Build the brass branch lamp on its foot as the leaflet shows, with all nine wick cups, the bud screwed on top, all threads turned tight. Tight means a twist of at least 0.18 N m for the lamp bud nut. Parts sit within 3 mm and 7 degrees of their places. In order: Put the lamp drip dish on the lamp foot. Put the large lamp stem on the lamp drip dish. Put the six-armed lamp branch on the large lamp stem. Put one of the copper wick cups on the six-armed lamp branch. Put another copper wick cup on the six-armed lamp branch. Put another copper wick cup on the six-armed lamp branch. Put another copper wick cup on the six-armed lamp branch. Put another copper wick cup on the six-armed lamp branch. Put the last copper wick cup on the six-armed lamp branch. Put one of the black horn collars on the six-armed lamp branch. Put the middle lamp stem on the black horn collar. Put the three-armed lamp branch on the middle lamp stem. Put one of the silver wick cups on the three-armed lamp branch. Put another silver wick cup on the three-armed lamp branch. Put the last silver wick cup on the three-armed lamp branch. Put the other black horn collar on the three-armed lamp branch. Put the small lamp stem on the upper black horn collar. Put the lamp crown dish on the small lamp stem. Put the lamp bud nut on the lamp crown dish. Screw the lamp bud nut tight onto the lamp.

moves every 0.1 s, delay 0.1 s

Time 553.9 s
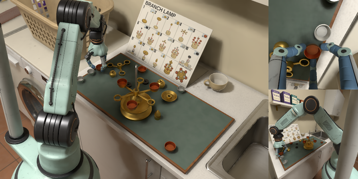C544 R458742553500600500447500585040t500472646i524514646m475515647e450630481

Rt500503498i495497497m507496496
Ri494496497m508495497
R500498500t500506498i493496497m507495497
R500490499t500505498
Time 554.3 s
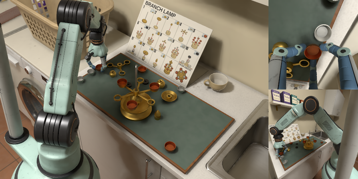C544 R458743553500600500447500585039t500472646i523513645m476514646e450630481

R501482497i494497498
R505475485500501500500
R510471471
R513471460500502500500
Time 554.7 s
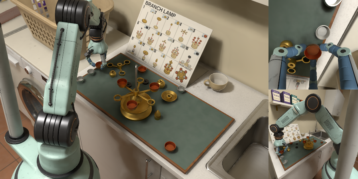C544 R459736550500600500448500585038t500472646i523513645m476514645e450625477

R515474455500503500500
R516476453
R515477454499502500500
R515477454499503500500
